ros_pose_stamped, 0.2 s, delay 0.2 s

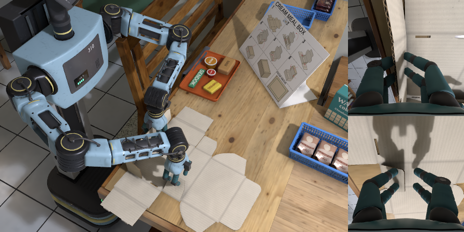R 555 -109 47, 1 6 -100, 9 99 7, 30, tips 19 -23 131, 19 23 131, -19 23 131, -19 -23 131. L 387 19 35, -5 1 -100, 99 -10 -6, 0, tips 19 1 129, 19 -11 129, -19 -11 130, -19 2 129. Base. Camera 850 -695 1139, -30 57 -76, 88 48 1
right_pose: {position: {x: 0.5547, y: -0.1086, z: 0.0467}, orientation: {x: 0.046, y: 0.998, z: 0.033, w: 0.004}}
right_gripper: {position: 0.0304}
right_thumb: {thumb_x: 0.0186, thumb_y: -0.0232, thumb_z: 0.1311}
right_index: {index_x: 0.0186, index_y: 0.0234, index_z: 0.1311}
right_middle: {middle_x: -0.0186, middle_y: 0.0234, middle_z: 0.1310}
right_ring: {ring_x: -0.0186, ring_y: -0.0235, ring_z: 0.1314}
left_pose: {position: {x: 0.3874, y: 0.0194, z: 0.0351}, orientation: {x: -0.743, y: -0.669, z: 0.018, w: 0.021}}
left_gripper: {position: 0.0000}
left_thumb: {thumb_x: 0.0191, thumb_y: 0.0012, thumb_z: 0.1285}
left_index: {index_x: 0.0186, index_y: -0.0114, index_z: 0.1293}
left_middle: {middle_x: -0.0186, middle_y: -0.0107, middle_z: 0.1297}
left_ring: {ring_x: -0.0186, ring_y: 0.0017, ring_z: 0.1286}
base: {forward: 0.0000, left: 0.0000, turn_left: 0.000}

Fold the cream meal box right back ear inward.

right_pose: {position: {x: 0.4979, y: -0.1130, z: 0.1109}, orientation: {x: -0.233, y: 0.972, z: 0.022, w: 0.008}}
right_thumb: {thumb_x: 0.0186, thumb_y: -0.0233, thumb_z: 0.1311}
right_index: {index_x: 0.0186, index_y: 0.0239, index_z: 0.1311}
right_middle: {middle_x: -0.0186, middle_y: 0.0237, middle_z: 0.1309}
right_ring: {ring_x: -0.0186, ring_y: -0.0225, ring_z: 0.1315}
left_pose: {position: {x: 0.3873, y: 0.0208, z: 0.0296}, orientation: {x: -0.744, y: -0.667, z: 0.018, w: 0.024}}
left_thumb: {thumb_x: 0.0194, thumb_y: -0.0137, thumb_z: 0.1204}
left_index: {index_x: 0.0186, index_y: 0.0189, index_z: 0.1099}
left_middle: {middle_x: -0.0186, middle_y: 0.0206, middle_z: 0.1097}
left_ring: {ring_x: -0.0186, ring_y: -0.0257, ring_z: 0.1086}
